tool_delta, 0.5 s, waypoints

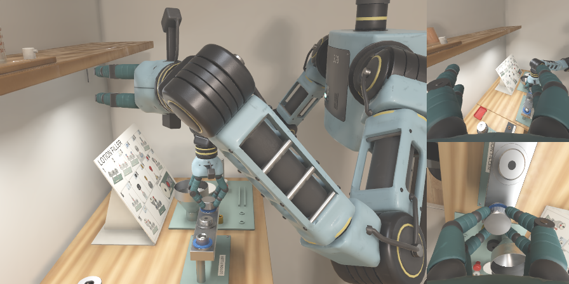R -28 479 974, 0 100 0, -99 0 -16, 21, tips 19 -19 130, 19 18 130, -19 18 130, -19 -18 130. L -99 87 563, -42 10 90, 91 9 41, 112, tips 19 66 131, 19 -66 131, -19 -66 131, -19 66 131. Base. Camera 619, -1 30 95, 100 3 0

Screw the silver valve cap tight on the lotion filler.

R501500499500500637485t500508497i500487495m500488495r500513495 L500500500500500500500 B500500500
